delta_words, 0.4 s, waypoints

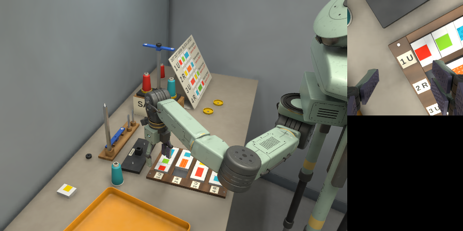R -39 755 891, 0 100 -1, 73 1 69, 72. Base. Camera 859, 1 54 84, 100 -3 0

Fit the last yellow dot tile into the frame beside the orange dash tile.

R near 1 tipaway 0 B544569579
